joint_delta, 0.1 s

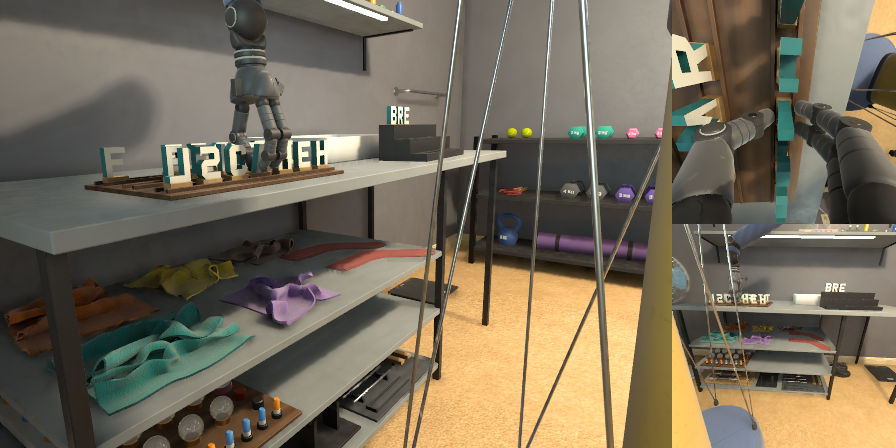R joints 78 12 -113 100 -68 -13 -7, 586 66 847, -5 -1 -100, -100 -7 5, 24, tips 0 -24 177, 15 23 178, -15 22 178. Torso joints 903. Base. Camera -118 645 906, 64 -74 -21, -76 -65 -2

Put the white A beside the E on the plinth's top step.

R500500500500500500500490t500505500i500495500m500494500 B500500500
